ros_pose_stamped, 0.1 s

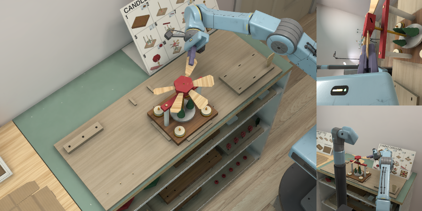R 567 382 229, -63 76 -16, 48 22 -85, 2. Base. Camera -96 1037 1400, 43 -33 -84, -66 -75 -5
pose: {position: {x: 0.5667, y: 0.3820, z: 0.2288}, orientation: {x: -0.622, y: -0.438, z: 0.052, w: 0.647}}
gripper: {position: 0.0016}
base: {forward: 0.0000, left: 0.0000, turn_left: 0.000}

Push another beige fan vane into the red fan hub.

pose: {position: {x: 0.5652, y: 0.3848, z: 0.2278}, orientation: {x: -0.622, y: -0.438, z: 0.052, w: 0.647}}
gripper: {position: 0.0000}
